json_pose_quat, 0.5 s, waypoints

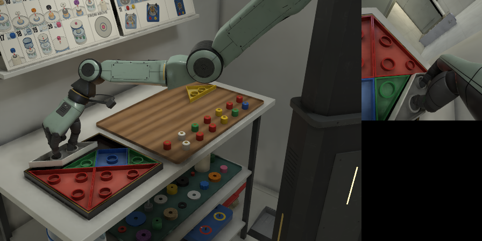R 274 676 57, 17 12 -98, -61 79 -1, 12, tips 20 34 149, 21 76 151, 9 54 76, -13 52 68. Base. Camera -795 565 718, 85 -21 -48, -23 -97 1
{"arm": {"position": [0.274, 0.676, 0.057], "rotation": [0.098, -0.321, 0.941, 0.030], "gripper": 0.012, "thumb": [0.020, 0.034, 0.149], "index": [0.021, 0.076, 0.151], "middle": [0.009, 0.054, 0.076], "ring": [-0.013, 0.052, 0.068]}, "base": [0.000, 0.000, 0.000]}

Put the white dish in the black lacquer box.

{"arm": {"position": [0.273, 0.678, 0.054], "rotation": [0.100, -0.321, 0.941, 0.035], "gripper": 0.000, "thumb": [0.021, 0.050, 0.145], "index": [0.023, 0.061, 0.146], "ring": [-0.013, 0.051, 0.068]}, "base": [0.000, 0.000, 0.001]}
